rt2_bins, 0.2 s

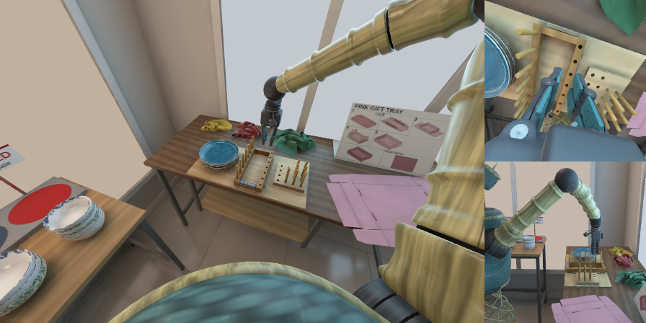R 724 -255 166, 1 0 -100, -52 -85 0, 22. Base. Head -11 43. Camera 132 -16 610, 72 -14 -68, -19 -98 0

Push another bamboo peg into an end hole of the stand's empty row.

0 94 115 126 128 128 128 205 128 128 128 128 128
